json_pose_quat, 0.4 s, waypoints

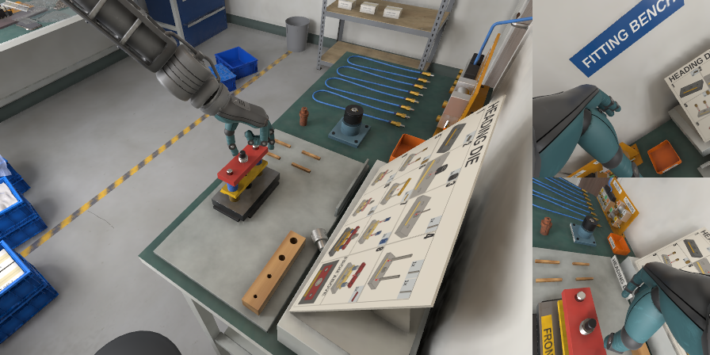R 241 -393 185, 8 -6 -99, 71 70 2, 44, tips 15 8 124, 15 90 126, 7 44 74, -10 40 66. L 456 -57 496, 0 0 -100, -100 0 0, 96, tips 15 12 123, 21 -106 124, 4 -106 125, -13 -107 122. Camera 571 -803 658, -39 55 -74, 83 56 -3
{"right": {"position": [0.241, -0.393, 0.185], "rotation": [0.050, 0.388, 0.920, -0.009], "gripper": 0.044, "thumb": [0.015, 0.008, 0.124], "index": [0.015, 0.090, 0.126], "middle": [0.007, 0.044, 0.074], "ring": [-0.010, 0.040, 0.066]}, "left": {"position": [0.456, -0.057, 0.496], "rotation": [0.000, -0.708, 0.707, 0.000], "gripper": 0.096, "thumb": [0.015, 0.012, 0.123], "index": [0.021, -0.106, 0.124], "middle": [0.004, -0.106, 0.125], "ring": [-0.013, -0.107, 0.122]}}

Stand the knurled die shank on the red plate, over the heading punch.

{"right": {"position": [0.339, -0.400, 0.165], "rotation": [0.188, 0.390, 0.899, -0.070], "gripper": 0.029, "thumb": [0.015, 0.016, 0.124], "index": [0.015, 0.075, 0.126], "ring": [-0.010, 0.041, 0.065]}, "left": {"position": [0.456, -0.057, 0.497]}}
